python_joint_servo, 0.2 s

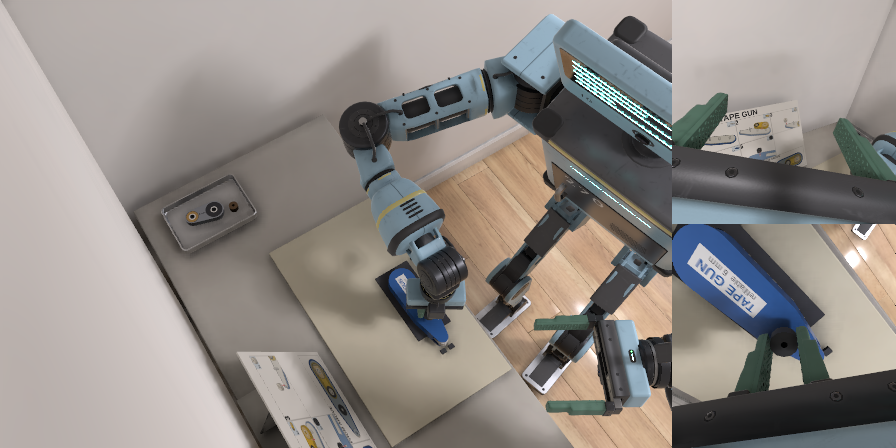R joints 103 35 -94 112 -103 83 -147, 436 -125 66, 1 0 -100, -72 70 -1, 26. L joints 80 32 -18 129 -125 68 15, 515 118 480, 72 -69 -7, -69 -71 -11, 110. Torso joints 423. Base. Camera 911 126 1444, -31 -34 -89, -73 69 -2
right.servo_j([1.805, 0.607, -1.648, 1.951, -1.805, 1.452, -2.574])
right.gripper.move(0.026)
left.servo_j([1.394, 0.556, -0.313, 2.259, -2.173, 1.188, 0.257])
left.gripper.move(0.110)
torso.move(0.423)
base.move(0.000, 0.000, 0.000)

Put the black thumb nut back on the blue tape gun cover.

right.servo_j([1.796, 0.607, -1.653, 1.946, -1.815, 1.444, -2.577])
right.gripper.move(0.000)
